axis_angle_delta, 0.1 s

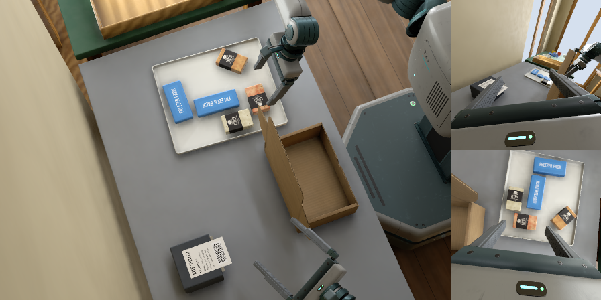R 523 -205 102, 36 -2 -93, -5 -100 0, 109. L 677 263 230, 39 -91 -14, -84 -41 36, 128. Base. Camera 856 575 1850, -8 -34 -94, -94 35 -4

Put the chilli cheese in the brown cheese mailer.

right position: 2.1 -0.1 -4.8; rotation: 0.08 -1.00 0.03 0.4
left position: 0.0 0.0 0.0; rotation: 0.02 -0.97 -0.25 0.1
base: 0.0 0.0 0.0
